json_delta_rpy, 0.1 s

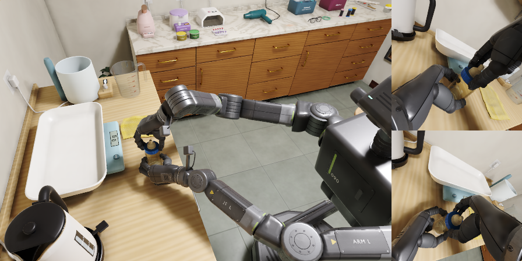R 664 -313 993, 0 0 -100, 88 -48 0, 43, tips 15 18 124, 24 76 126, 6 76 125, -10 41 57, -21 41 51. L 665 -313 926, 10 -93 -36, -99 -11 0, 44, tips 15 -16 124, 24 -74 125, 7 -76 125, -10 -43 56, -22 -42 51. Camera 695 267 1618, -22 -68 -70, -95 31 0

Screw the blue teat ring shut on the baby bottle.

{"right": {"position": {"x": 0.7, "y": -0.1, "z": 0.7}, "rotation": {"roll": -0.3, "pitch": -0.1, "yaw": -2.6}, "grip": 0.30, "thumb": {"thumb_x": -0.9, "thumb_y": -10.4, "thumb_z": 3.0}, "index": {"index_x": 0.7, "index_y": 6.8, "index_z": 1.0}, "middle": {"middle_x": 0.0, "middle_y": 6.7, "middle_z": 2.0}}, "left": {"grip": 0.31, "thumb": {"thumb_x": 1.4, "thumb_y": 1.1, "thumb_z": 1.1}, "middle": {"middle_x": -0.1, "middle_y": -0.6, "middle_z": 1.0}}}
